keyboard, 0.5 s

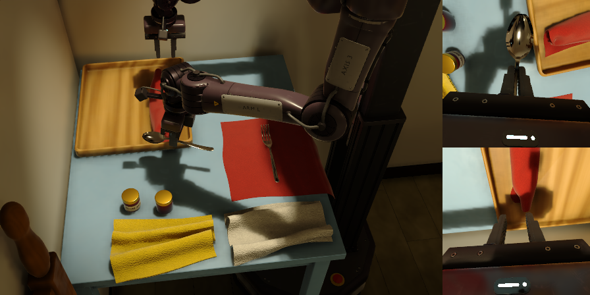R -161 906 1159, -6 99 10, -99 -5 -13, 32. L -120 945 853, -13 99 2, 20 1 98, 6. Base. Camera 1039, 0 75 66, 100 0 0

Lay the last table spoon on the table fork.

L> d53 w4 e16 x1
